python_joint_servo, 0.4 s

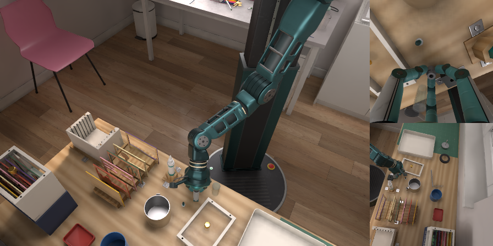R joints 58 18 57 39 -54 111, 352 -330 27, 0 0 -100, -99 11 0, 19, tips 0 -18 152, 15 9 152, -15 9 152. Torso joints 821. Base. Camera 815 -384 959, -65 2 -76, 3 100 0
arm.servo_j([1.013, 0.309, 0.995, 0.673, -0.945, 1.931])
arm.gripper.move(0.019)
arm.move_thumb(0.000, -0.018, 0.152)
arm.move_index(0.015, 0.009, 0.152)
arm.move_middle(-0.015, 0.009, 0.152)
torso.move(0.821)
base.move(0.000, 0.000, 0.000)

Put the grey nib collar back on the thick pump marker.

arm.servo_j([1.080, 0.332, 1.185, 0.684, -1.333, 1.766])
arm.gripper.move(0.000)
arm.move_thumb(0.000, -0.004, 0.146)
arm.move_index(-0.002, -0.002, 0.142)
arm.move_middle(0.003, -0.002, 0.142)
